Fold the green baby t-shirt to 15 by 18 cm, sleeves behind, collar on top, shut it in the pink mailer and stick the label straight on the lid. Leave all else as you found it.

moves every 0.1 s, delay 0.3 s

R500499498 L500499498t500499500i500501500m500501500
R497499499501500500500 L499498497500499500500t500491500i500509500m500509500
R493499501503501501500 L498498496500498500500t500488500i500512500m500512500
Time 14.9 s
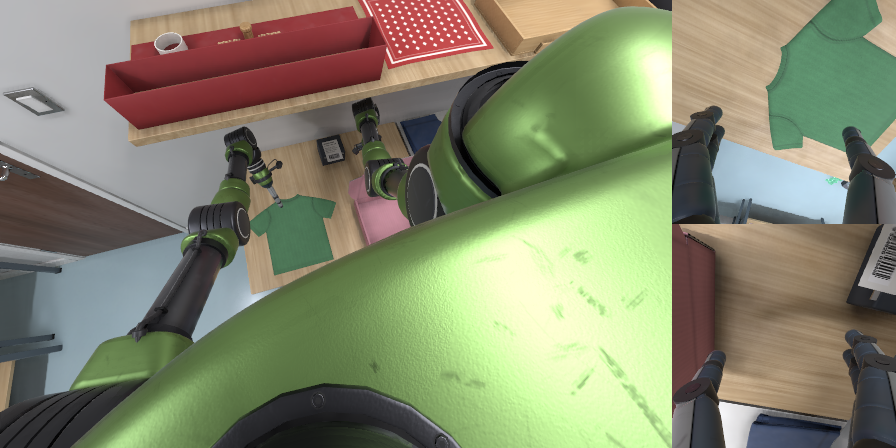C572 R537717395500600500444500583126t500425646i512574647m488574647e535637327 L436704351500600500556500417126t500575645i512426647m488426647e438618285

R486498504506501502500 L496498494500496500500t500489500i500511500m500511500
R480498505508502502500 L495498493500495500500t500489500i500511500m500511500
R473497506510502503500 L494497492501493500500t500489500i500511500m500511500
R467497506513502503500 L493498491501491500500t500489500i500511500m500511500
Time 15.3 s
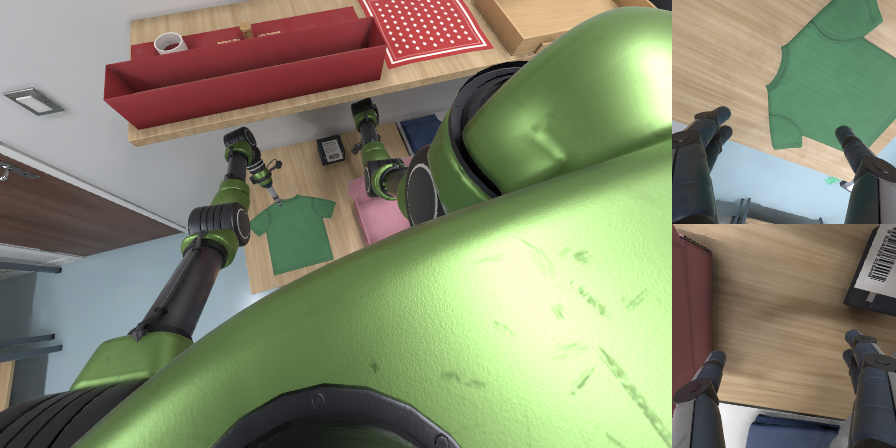C572 R535717396499600502444498583126t500425646i512574647m488574647e535637326 L436704351500600500557500418112t500565646i512436647m488436647e438619285

R464498504513503504500 L491498490500489500500t500489500i500511500m500511500
R462498500512503504500 L491498490500489500500t500500499i500500499m500500499
R461497498510503504500 L490498490500489500500t500493500i500506500m500506500
R461497495508504503500 L491498491500489500500t500496500i500504500m500504500
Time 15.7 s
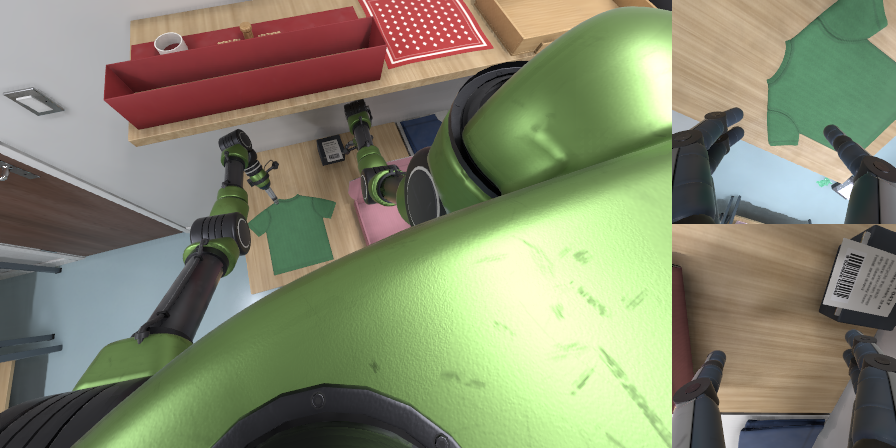C572 R527717399497599513446488583126t500425646i512574647m488574647e533640322 L434704349500600500563500423089t500553646i512448647m488448647e437623281

R460497493507504503500 L491498491500489500500t500495500i500505500m500505500
R459496491507504503500 L491498491500489500500t500492500i500506500m500506500
R459496489507503504500 L491498491500489500500t500482498i500514499m500514499
R459496487506503504500 L491498491500489500500t500501500i500501500m500501500
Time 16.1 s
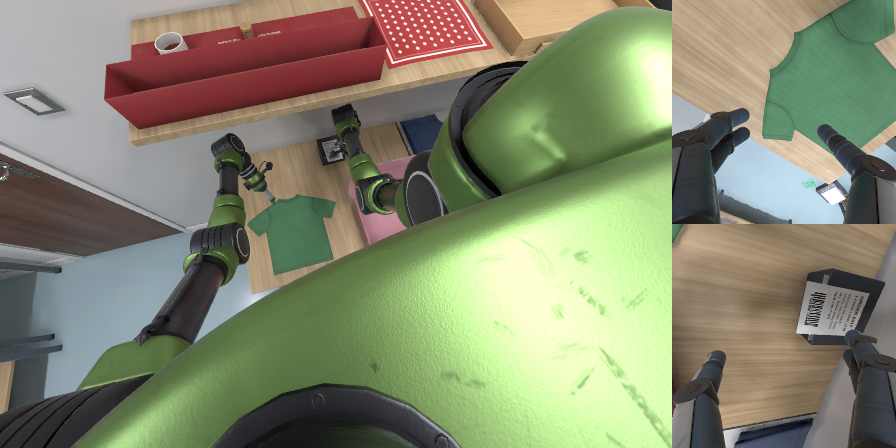C572 R514716399494596526450475583126t500425646i512574647m488574647e530642317 L431703347500600500573500432075t500546646i512454647m488454647e436628276

R461496485506504504500 L490498490500489500500i500496500m500496500
R463496483506504503500 L491497489501489500500
R466496480505504503500 L491497489501489500500
R468496478504504503500 L491497490500489500500t500501500
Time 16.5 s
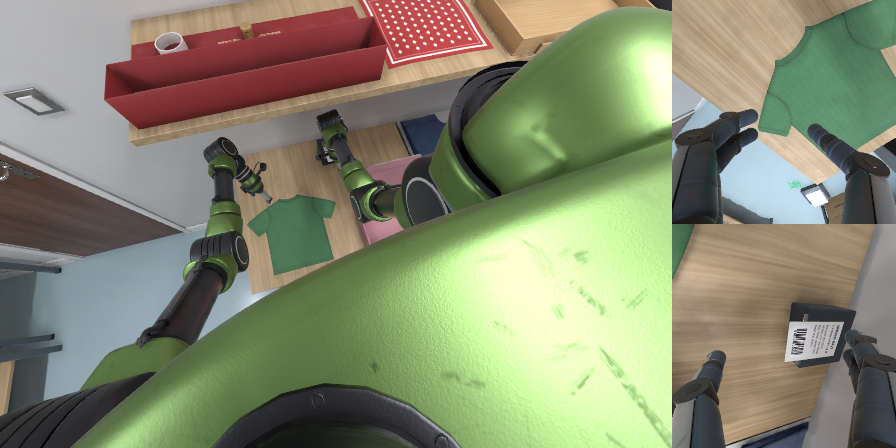C572 R492716395491593535456465583126t500425646i512574647m488574647e521645311 L422704343500600499583500444059t500538645i512462646m488462646e429632271

R471497474502504503500 L491497490500489500500
R473497471501504503500 L491497491500489500500
R476497467500504503500 L491498491500489500500
R478497464500504503500 L491498491500489500500
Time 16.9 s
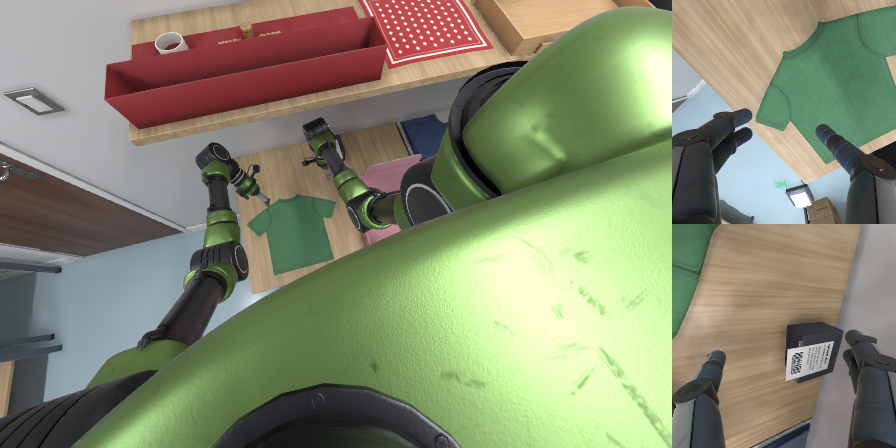C572 R479715389490591541462459583126t500425646i512574647m488574647e520647305 L418703340500600500590500456070t500544646i512457646m488457646e428635266

R481497462500504502500 L491498491500489500500
R483497461500504502500 L491498490500489500500
R484497459500504502500 L491498491500489500500
R485497459500504503500 L492498491500489500500
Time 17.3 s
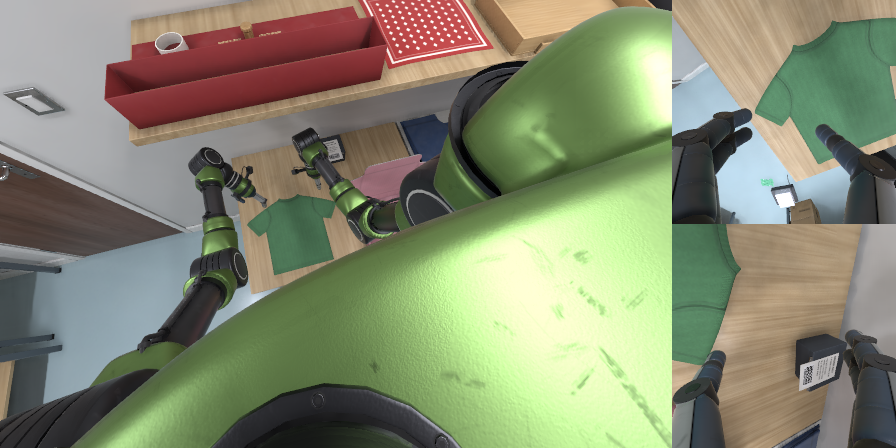C572 R471714377489590542468457584126t500425646i512574647m488574647e520649299 L415702337500600500595500469070t500544646i512457646m488457646e427638262

R487497460499505503500 L491498491500489500500
R489497461499505503500 L491498491500489500500
R490497462498505502500 L491497492501489500500
R491496462497506502500 L492498491501489500500
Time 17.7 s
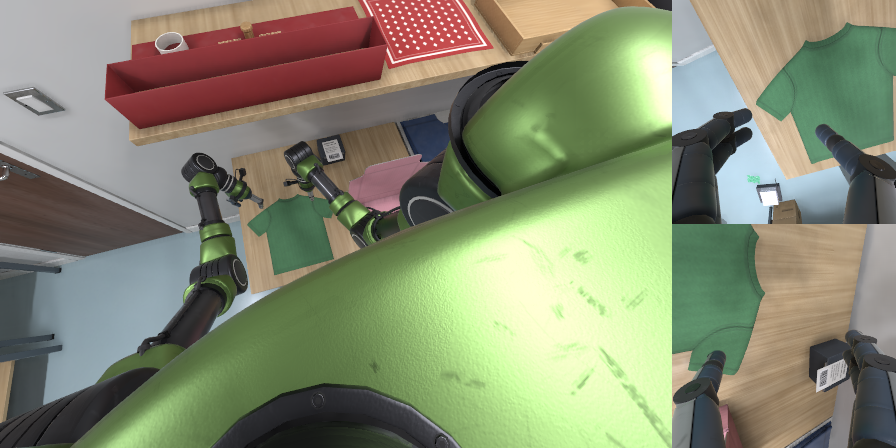C572 R465713363489590542473456586126t500425646i512574647m488574647e523651291 L412702335500600500598500482070t500544646i512457646m488457646e427640258

R493495462496507502500 L491498491500489500500
R495495461495507502500 L491498491500490500500
R497494461495507502500 L491498491500489500500
R498494460494507502500 L491497491500489500500
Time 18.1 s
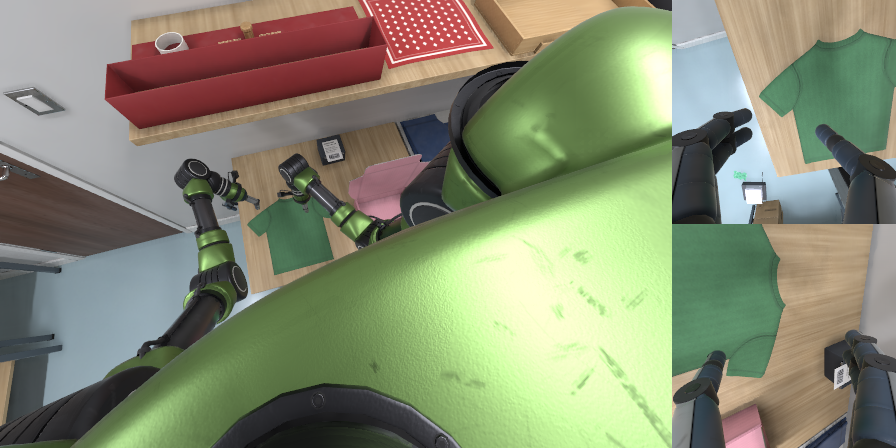C572 R462712352490590541479457588126t500425646i512574647m488574647e526652284 L409701332500600500600500494070t500544646i512457646m488457646e426642254

R500494460494508503500 L492498491500489500500
R502494459495508502500 L492498491500489501500
R503494462495507502500 L492498492500490501500
R504494466496506502500 L493498493500491500500
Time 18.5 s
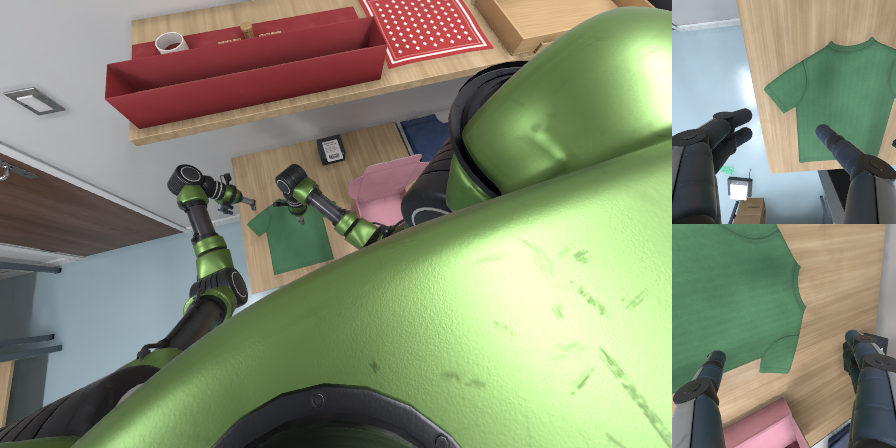C572 R460710336492593536490463592126t500425646i512574647m488574647e531653280 L405700329500600500600500510070t500544646i512457646m488457646e426644250

R504495473496505502500 L495499494500493500500
R503496479497504501500 L496499495500495500500
R502498486 L498498497500497500500
hold
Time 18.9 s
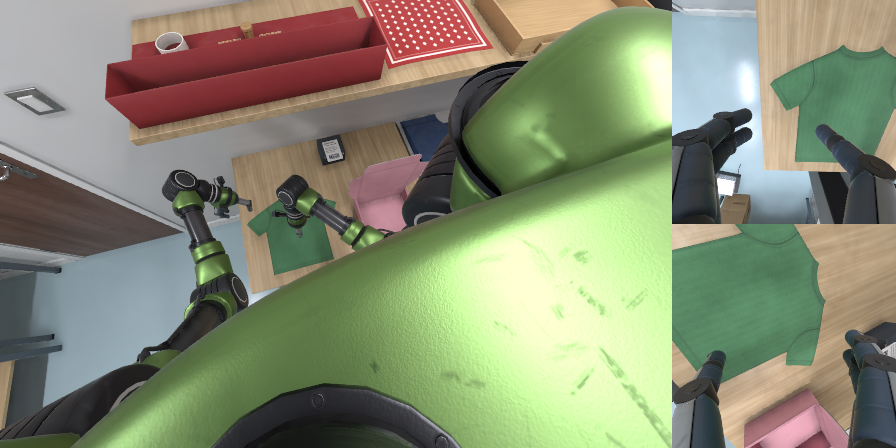C572 R461708323492594532499468595126t500425646i512574647m488574647e537653275 L402700327500600500598500522070t500544646i512457646m488457646e426645247

hold
R501499499
hold
hold
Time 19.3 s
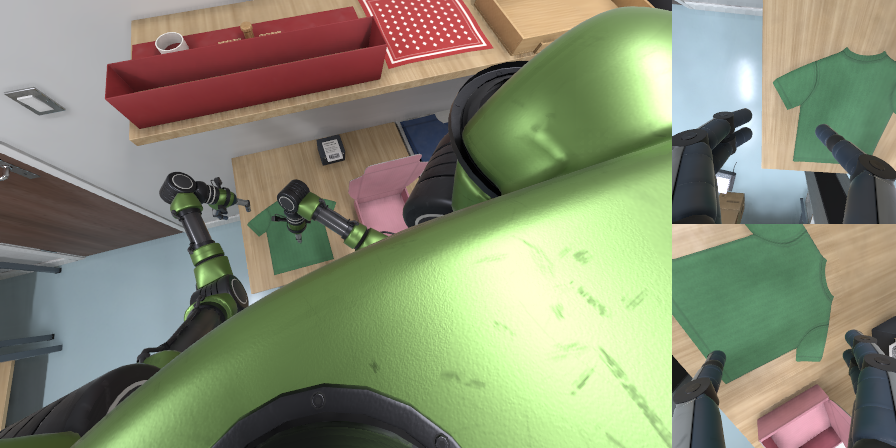C572 R461707319493595530502470595126t500425646i512574647m488574647e539653274 L401700326500600500597500525070t500544646i512457646m488457646e426646246

hold
hold
R501499499 L501499498
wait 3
R499499497499502501500t500505500i500495500m500495500 Lt500495500i500505500m500505500
R497499494499505501500t500512500i500488500m500488500 Lt500488500i500512500m500512500
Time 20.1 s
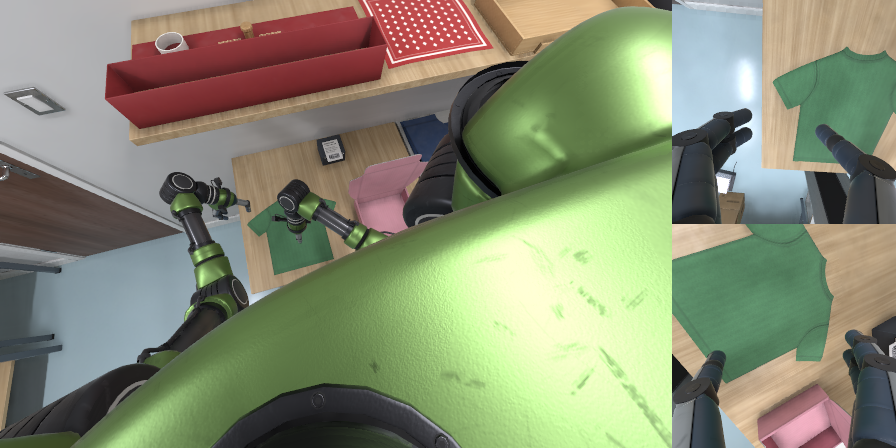C572 R462707318493595530502470595126t500425646i512574647m488574647e540653273 L401700326500600500597500525070t500544646i512457646m488457646e426646246

R495498490498508501500t500511500i500489500m500489500 Lt500488500i500512500m500512500
R492497487498511501500t500511499i500490499m500490499 L502499500t500488500i500512500m500512500
R490496484497514501500t500511499i500489499m500489499 Lt500497500i500502500m500502500
R488496482496517502500t500511500i500489500m500489500 L503499500t500489497i500508498m500508498
R487496480495518502500t500512500i500488500m500488500 Lt500495500i500505500m500505500
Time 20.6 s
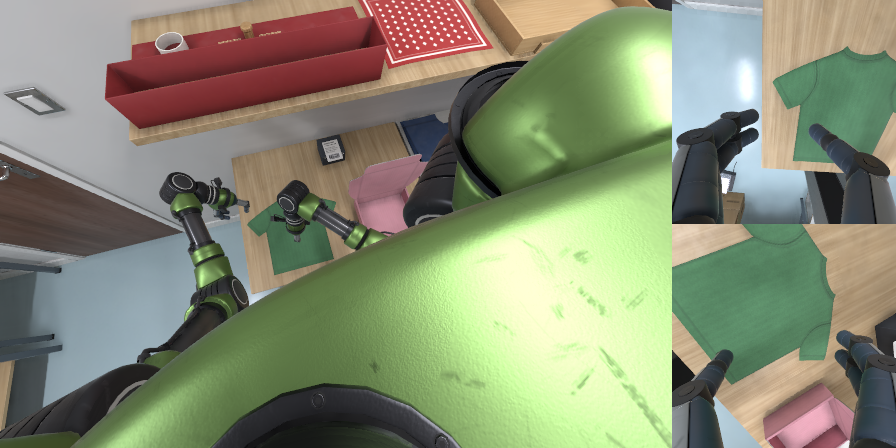C572 R461707317493595529505471596114t500434646i512565647m488565647e540653273 L401700326500600500597500525055t500536646i512464647m488464647e426646246

R486496479495519503500t500513500i500487500m500487500
R486496479495519503500t500512500i500488500m500488500 L502500499t500497500i500503500m500503500
R486496479495519502500t500512500i500488500m500488500 Lt500486495i500510497m500510497
R487496479495519502500t500512500i500488500m500488500 L503499499t500501500i500501500m500501500
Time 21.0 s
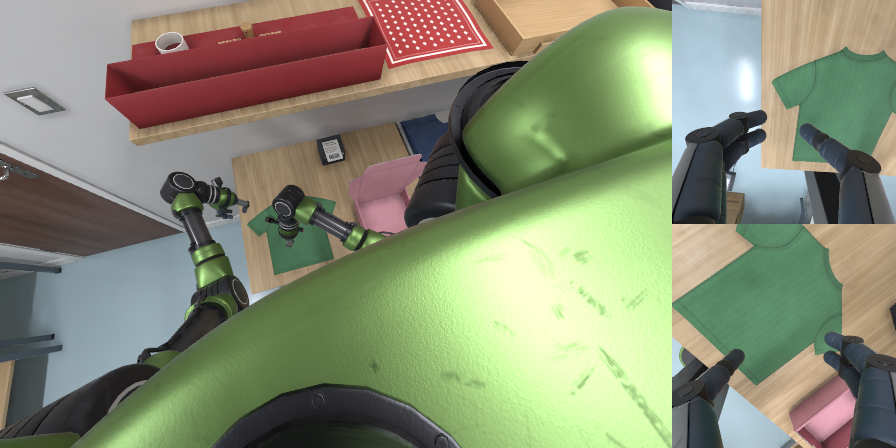C572 R457706311497597526526476594084t500449646i512550647m488550647e539653274 L402700326500600500597500525033t500524644i512475646m488475646e427646246

R486495479495518502500t500512500i500488500m500488500 Li500498501m500498501
R486495479496518503500t500511500i500488500m500488500 L503499500
R486495480496519503500t500507498i500495499m500495499 Lt500503501
R487496480496519503500t500503500i500498500m500498500 L502500500
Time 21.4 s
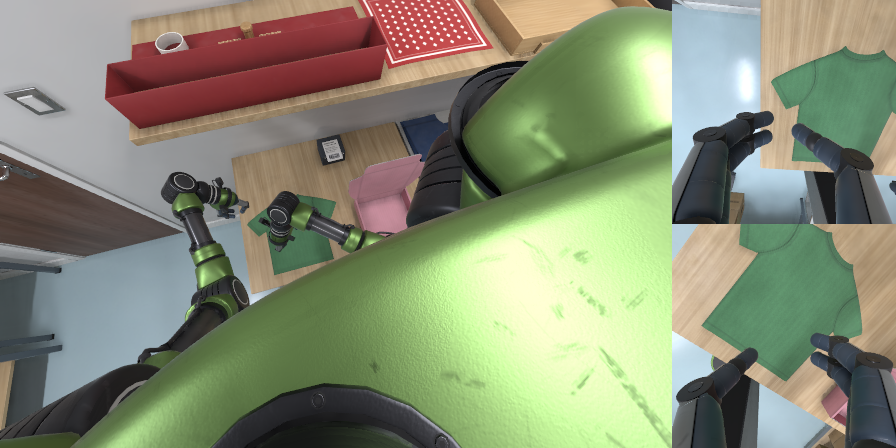C572 R452705305500598521545481587057t500462646i512537647m488537647e539653274 L402700326500600500597500525020t500517643i512480645m488480645e427646246

R487496480495519502500t500505499i500496499m500496499 L502499500
R487496479495519502500t500513497i500490498m500490498 L502499500
R486496479495519502500t500502500i500498500m500498500 L502499500
R487496479495519503500t500496501 L502499499
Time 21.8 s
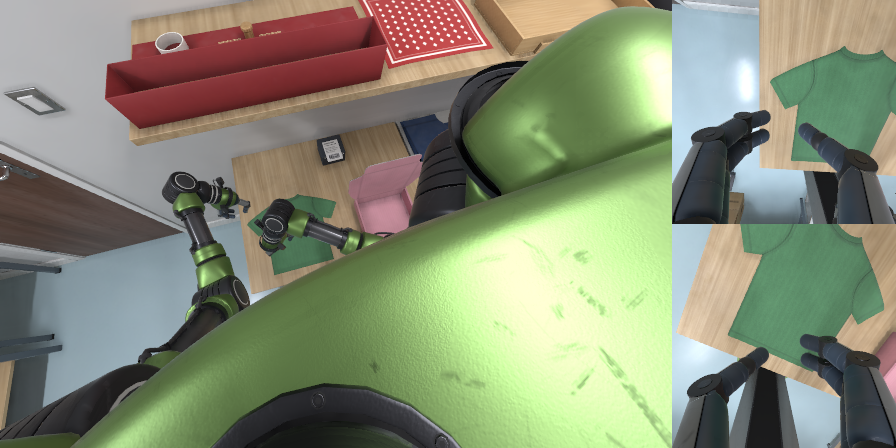C572 R447703297502599516565487575034t500474645i512526646m488526646e539653275 L403700326500600500597500525031t500525645i512477646m488477646e427646246

R487495480496518503500t500493502 L503499499
R487495480496518502500i500502501m500502501
R487495480496518502500 L503500500
R489497482496517502500
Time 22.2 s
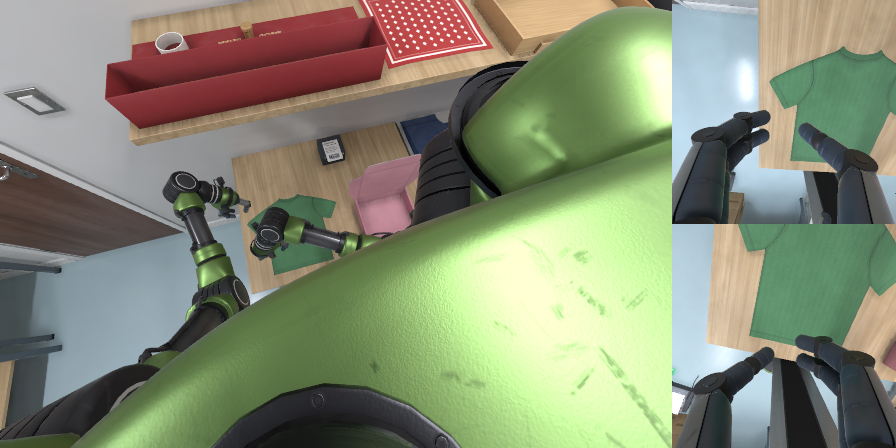C572 R441702289503600508582493556025t500479644i512521646m488521646e538653275 L404700326500600500597500525031t500525645i512477646m488477646e427646246

R491497484496515502500 L502500500
R493498487497511502500
R495498491498508501500
R497499494
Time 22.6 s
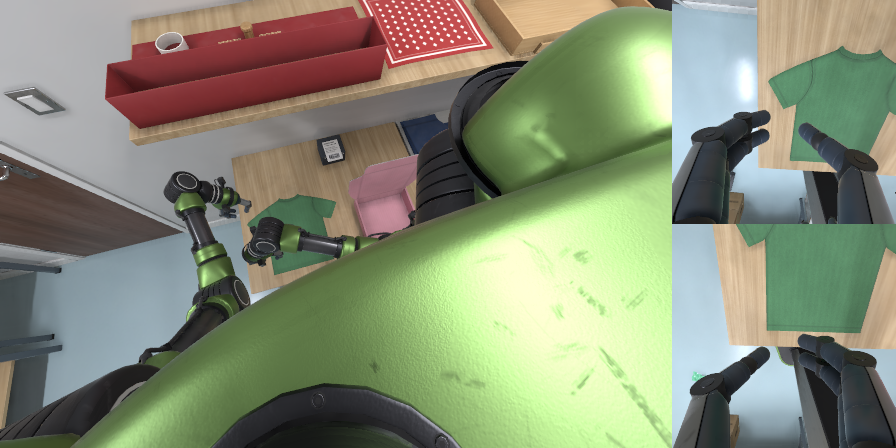C572 R436700282502600503593497537031t500476645i512523647m488523647e537653276 L404700326500600500597500525031t500525645i512477646m488477646e427646246

hold
R500499499
hold
hold
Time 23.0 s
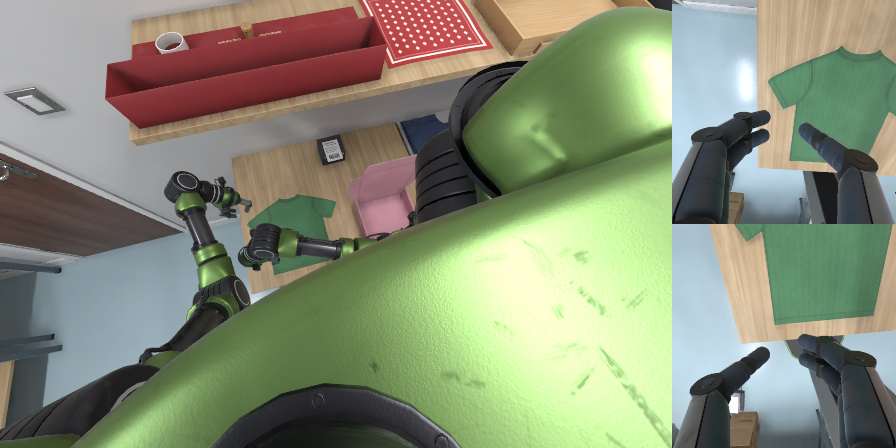C572 R434700279501600500596500526031t500476645i512524647m488523647e536653276 L404700327500600500597500525031t500525645i512477646m488477646e428646246

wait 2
R501503499e500504500 L501503499e500504500
R501510499e500510500 L501509499e500510500
R501518499e500518500 L501518499e500518500
R501525500e500523500 L501525500e500523500
R501531500e501526500 L501531500e500525500
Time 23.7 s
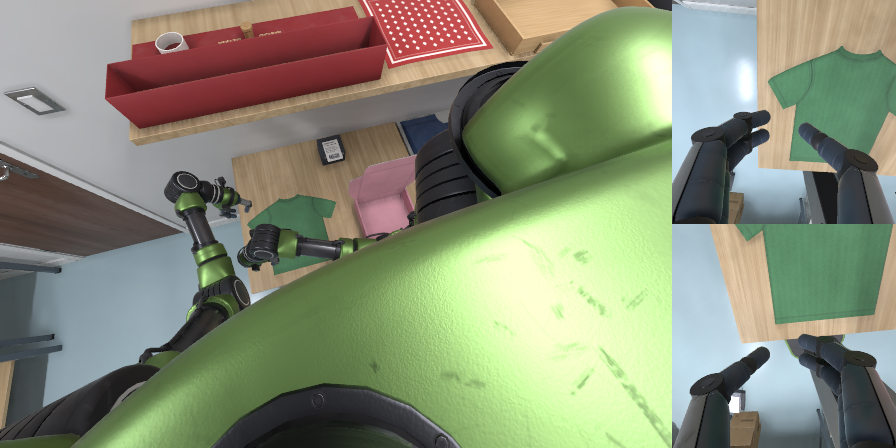C572 R434700278500600500597500526031t500476645i512524647m488523647e536653276 L404700327500600500597500525031t500525645i512477646m488477646e427646246

R501530500e501526500 L501529500e500526500
R501527499e500526500 L501526499e500526500
R500525499e500526500 L501525499e500526500
R500525499e500526500 L501525499e500526500
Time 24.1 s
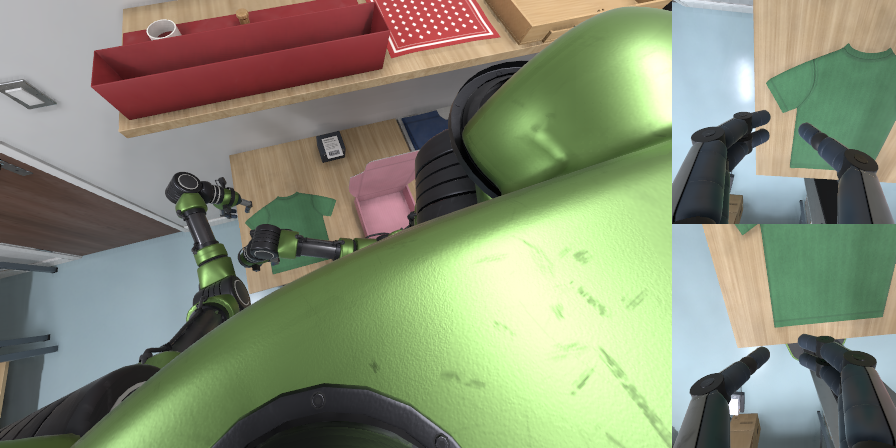C572 R438701281501600500597500526031t500476645i512524647m488523647e540654279 L408701329500600500597500526031t500525645i512477646m488477646e431647248

R500526499e500526500 L501526499e500526500
R501525499e500526500 L501525499e500526500
R501525500e500526500 L500525499e500526500
R501524500e500526500 L500524499e500526500
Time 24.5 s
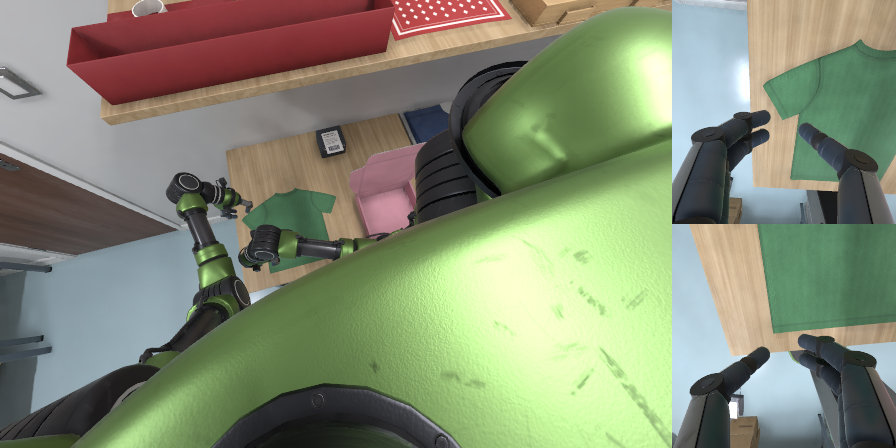C573 R432704281500600500597500525031t500476645i512524647m488523647e535656279 L403704330500600500597500525031t500525645i512477646m488477646e426649249

R501522500e500526500 L501522500e500526500
R501517499e499524500 L501517500e500524501
R501510499e499516500 L501510500e500516500
R500504499
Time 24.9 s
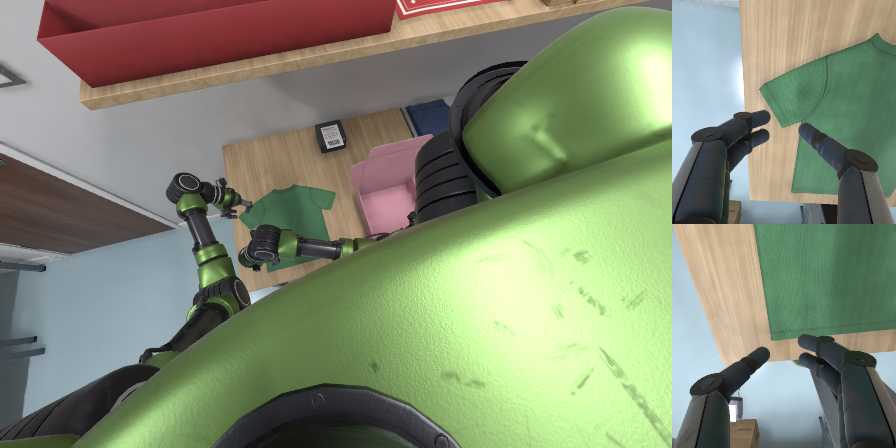C572 R437700280500600500597500526031t500476645i512524647m488523647e539652277 L407700328500600500597500525031t500525645i512477646m488477646e430645247

hold
hold
hold
R501502500 L501501499
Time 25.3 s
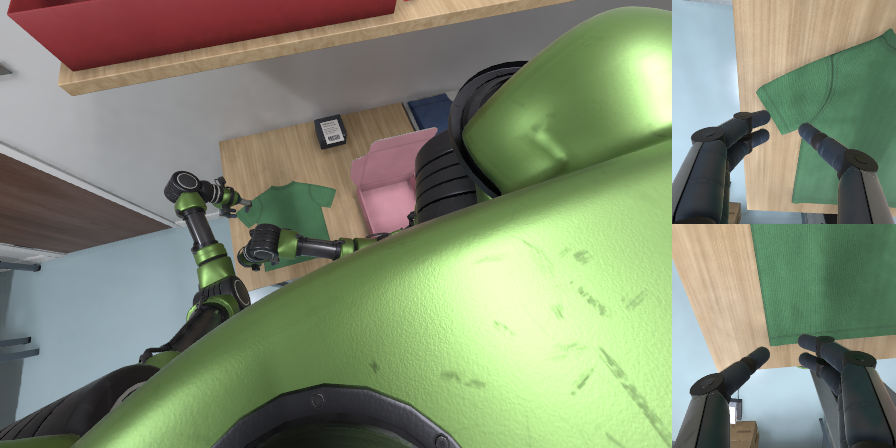C572 R436702281500600500597500526031t500476645i512524647m488523647e538656279 L407702329500600500597500525031t500525645i512477646m488477646e430649248

R501504500 L501503500
R501507500 L501506500
R501509500 L501509501
R501511500500501501500 L501512501
R501514500 L501514501
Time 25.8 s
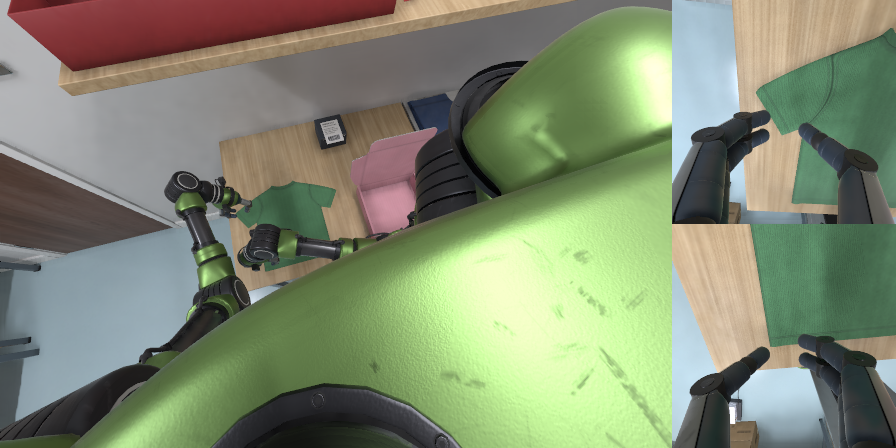C572 R436702281500600500597500526031t500476645i512524647m488523647e538655279 L407702330500600500597500525031t500525645i512477646m488477646e429648249

R501515500 L501514502
R501516501 L501514502501500501500
R501516501 L501514502
R501515500 L501515501
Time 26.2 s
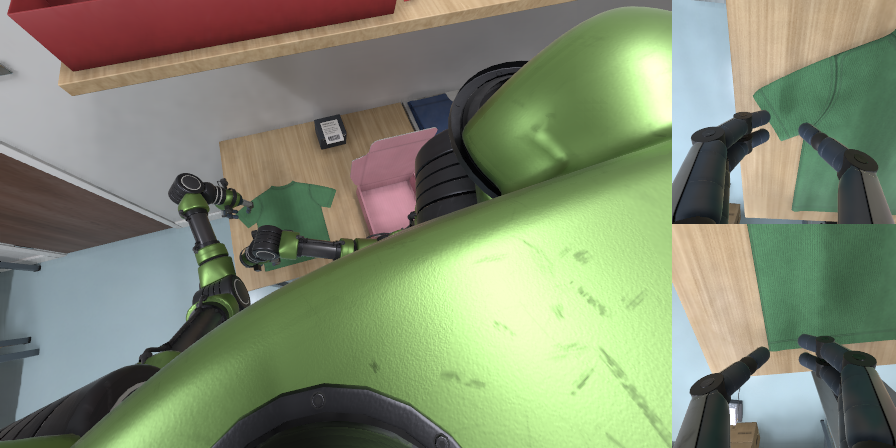C572 R436706282500600500597500525031t500476645i512524647m488524647e539655279 L407706330500600500597500525031t500525645i512477646m488477646e429648249

R501513500 L501513501
R501511500 L500511501
R501509500 L500508501
R501507500 L500506501
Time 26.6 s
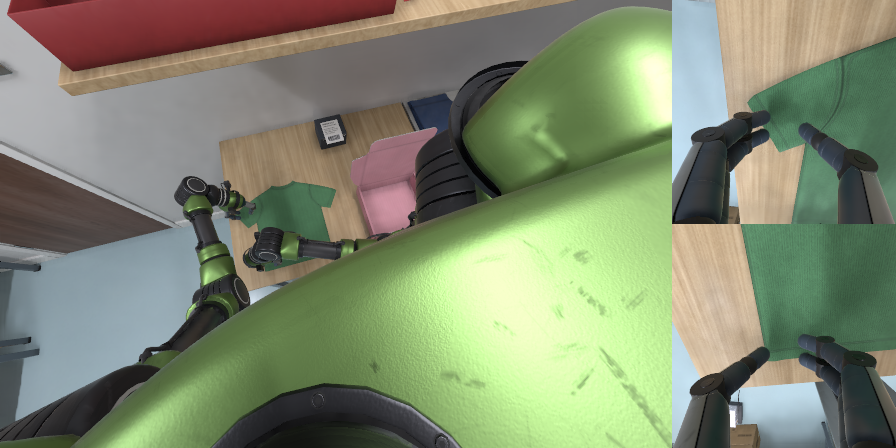C572 R436711282500600500597500525031t500476645i512524647m488524647e539655279 L407711331500600500597500525031t500525645i512477646m488477646e429648250

hold
hold
hold
L501501499
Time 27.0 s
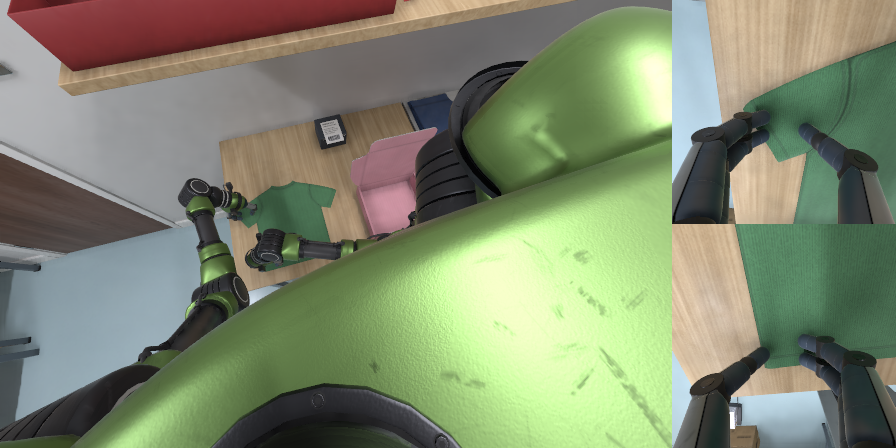C572 R436715282500600500597500525031t500476645i512524647m488523647e539655279 L407715331499600500597500525031t500525645i512477646m488477646e429648251

R500502500 L501502499
R501503500 L501503499
hold
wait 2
R501503500t500504500i500496500m500496500 L502503500t500496500i500504500m500504500
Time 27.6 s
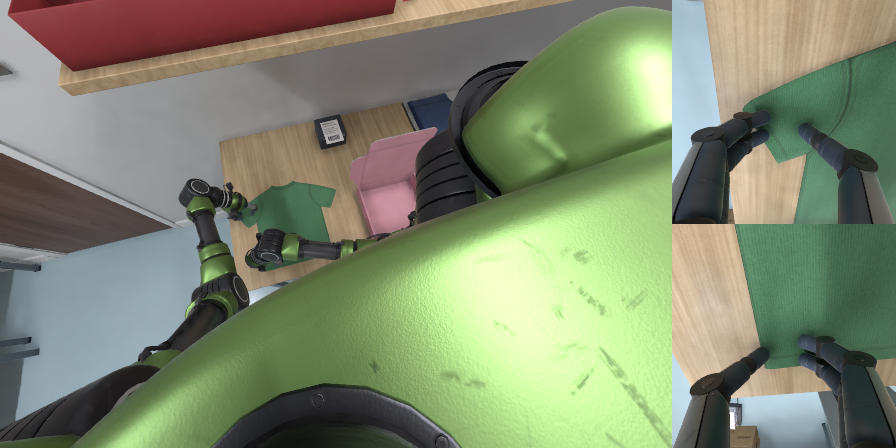C572 R436716282500600500597500525031t500476645i512523647m488523647e539655279 L407716332499600501597501525031t500524645i512477646m488477646e429648251

R503503500 L503503500
R504503500t500504500i500496500m500496500 L504503500t500496500i500504500m500504500
R504503500t500504500i500496500m500496500 Lt500496500i500504500m500504500
R504502500t500504500i500496500m500496500 L504503499t500496500i500504500m500504500
R504502500t500504500 L504503499t500496501i500504501m500504501
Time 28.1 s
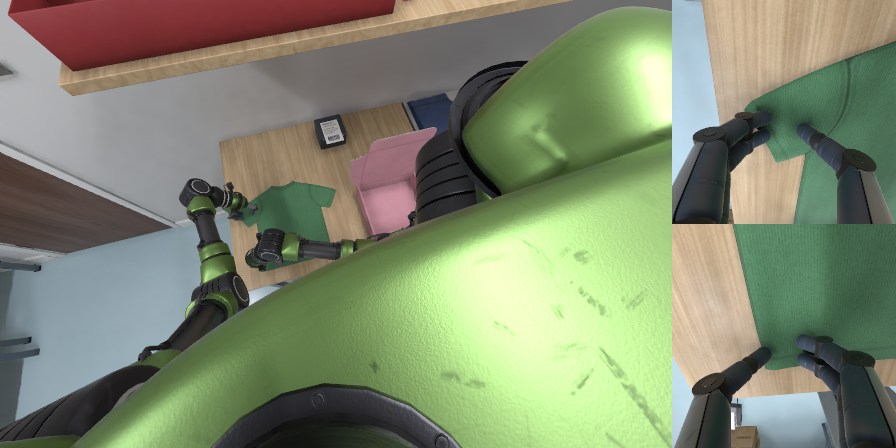C572 R436716283500600500597500525027t500477645i512522646m488522646e539655279 L407716332499600501597500525028t500523645i512478646m488478646e428647251

R504502500t500504500i500497501m500497501 L504503500t500496501i500504501m500504501
R504502500t500504500i500497501m500497501 L504503500t500496500i500505500m500504500
R504502500t500504500i500497501m500497501 L504503500t500495500i500506500m500505500
R504502501t500504500i500496500m500496500 L504503499t500495500i500506500m500505500
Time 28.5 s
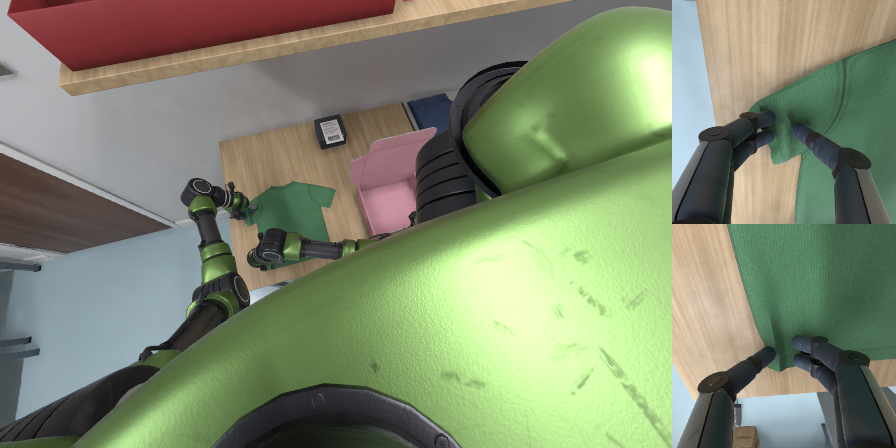C572 R441714281500600500597500526016t500483645i512516646m488516646e544653278 L411713331499600501597500526017t500517645i512483646m488483646e433645249

R504502501t500505500i500496500m500496500 L504503499t500496500i500505500m500504500
R504502500t500505500i500496501m500496501 L504503499t500495500i500505500m500504500
Rt500505500i500497501m500497501 Lt500496500i500505500m500504500
Rt500505500i500496501m500496501 Lt500496500i500505500m500504500
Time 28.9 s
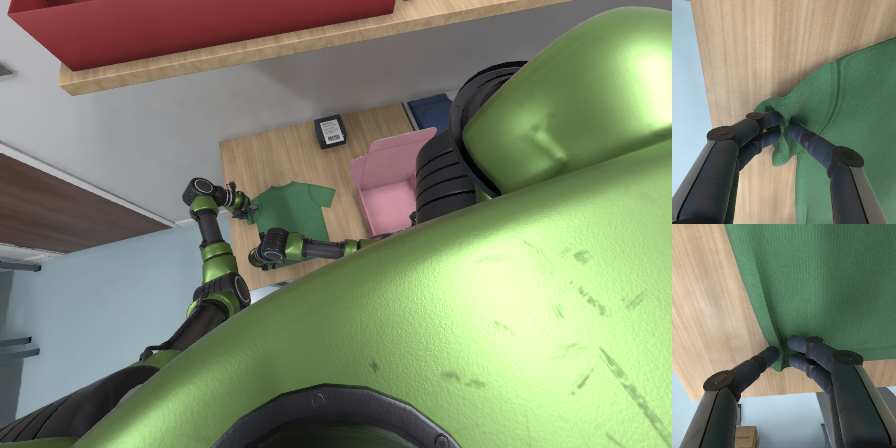C572 R442714282500600500597500526008t500487645i512512646m488512646e545653278 L412713331499600501597501526006t500512645i512489647m488488646e433645249

Rt500505500i500495500m500495500 Lt500496500i500505500m500504500
Rt500506500i500494500m500495500 Lt500500501i500506500m500505500
Rt500502499i500494499m500494499 Li500501499m500505500
Rt500508497i500494498m500494498 Li500501499m500506500
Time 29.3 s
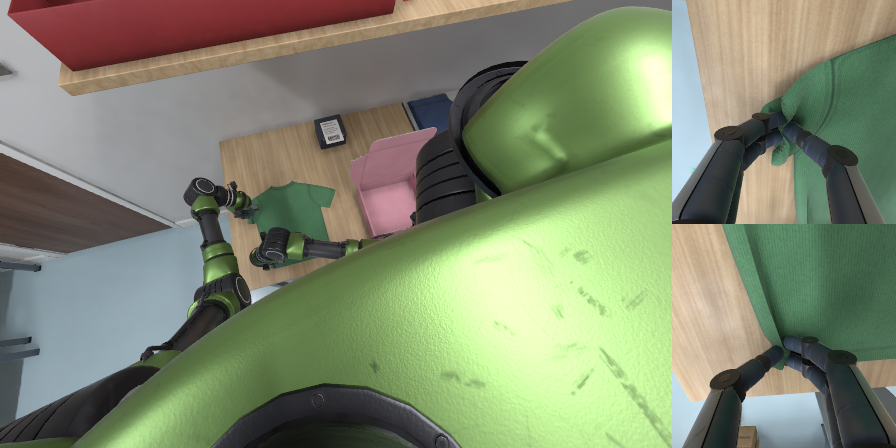C572 R443713282500600500597501526000t500491646i512509647m488508647e546653278 L413713331499600501597501526000t500508645i512494647m488492646e434645249

Rt500518491i500487494m500487494 Lt500494497i500506497m500504498
Rt500527485i500481490m500481490 L501504499t500485492i500514494m500511494
Rt500528483i500479489m500479489 Lt500476486i500520490m500517490
Lt500474485i500522489m500519490
Lt500475485m500519490
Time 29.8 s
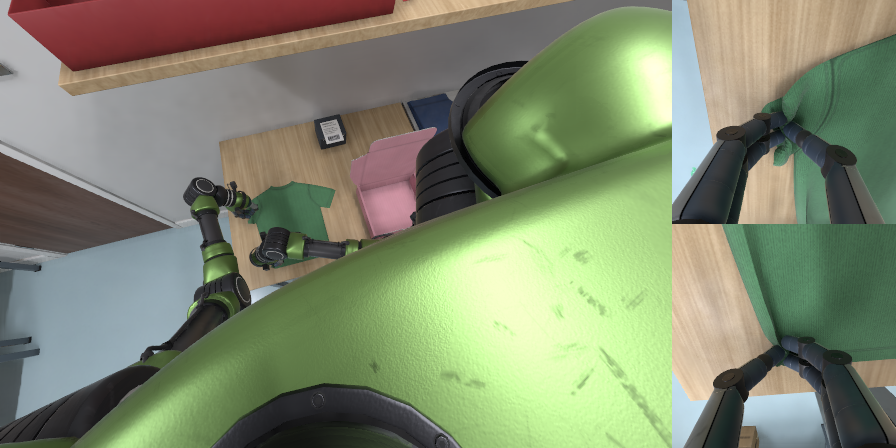C572 R443713282500600500597501526000t500493647i512506647m488506647e546653278 L413713331499600501597501526000t500508646i512495647m488495647e434645249

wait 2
R501502500 L501501499
R502501500500500500500 L501498499
R502499500500500501500 L502494499
R502497499 L502490500500499501500
R502495499500500502500 L504486500500500502500
R503493499499500502500 L505484500499500503500
R503493500499500503500 L507483500499500503500
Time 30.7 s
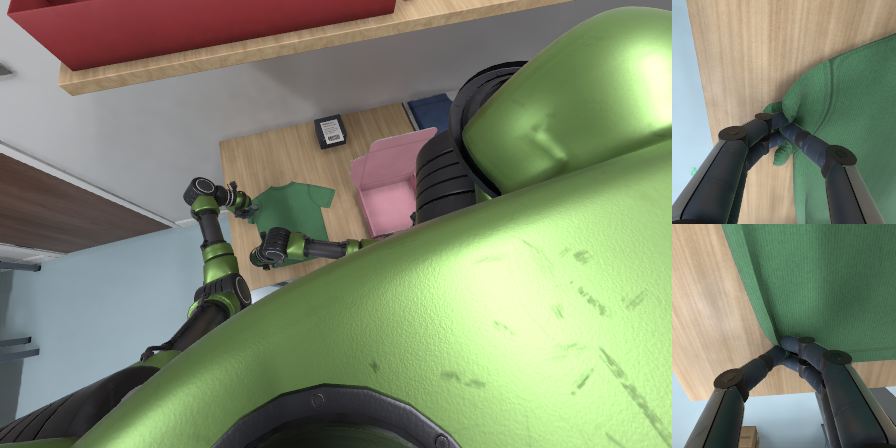C572 R439716284499600500597501525000t500494646i512506647m488505647e543655278 L410715333499600500597501525000t500507645i512496647m488496646e430648250

R504493500499500504500 L509483502499500504500
R504494501499500505500 L512483503499500505500
R506494500499500505500 L515483503498500505500
R506494501499500506500 L518484503498500505500
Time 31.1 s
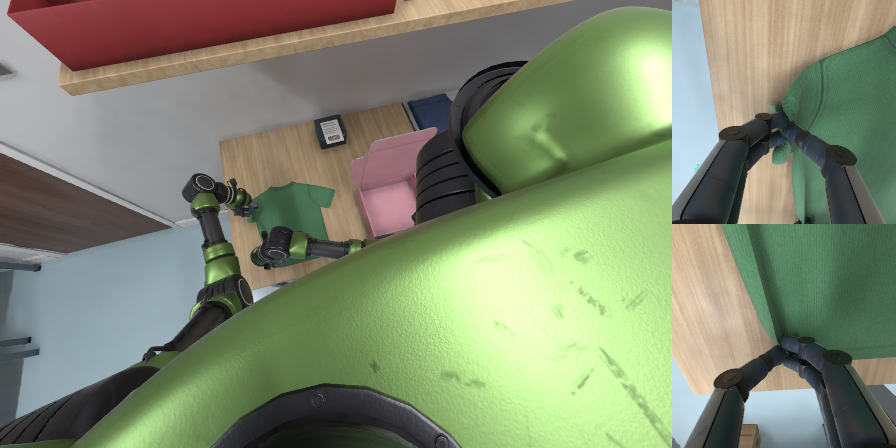C572 R440714283497600499597503525000t500494646i512506647m488505647e545655278 L412711333497600500597503525000t500507645i512496647m488496646e432648249

R507495501499500506500 L519485504498500506500
R507497501498500506500 L521488505499500507500
R507497501498500507500 L522490505499500507500
R507498501498500508500 L523492505498500507500
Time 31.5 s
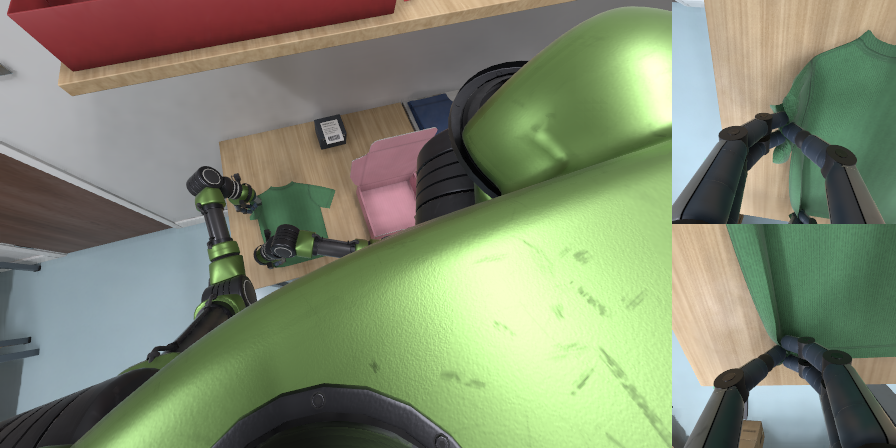C572 R442711284490600498596510524000t500494646i512506647m488505647e549655277 L416704334490600498596510525000t500507645i512496647m488496646e434649249

R508498501498500508500 L523493506498500507500
R507498501498500507500 L522494506498500507500
R506498501499500506500 L520496505499500506500
R505499500499500504500 L517498503499500504500
